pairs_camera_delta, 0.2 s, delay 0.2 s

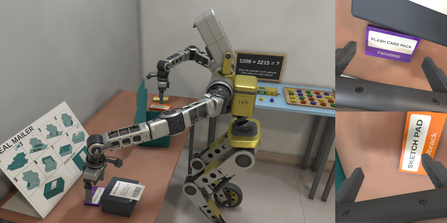R -42 -80 1679, -8 92 40, -6 -40 91, 96. L -281 299 1050, -14 86 48, -16 46 -87, 110. Base. Camera 1565, 0 -88 -47

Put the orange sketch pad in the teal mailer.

R: position x=-8 y=+10 z=+60 rotation rx=+3.2 ry=+16.4 rz=+3.6 | L: position x=+0 y=+0 z=+0 | base forward=+0 left=+0 turn_left=+0.0
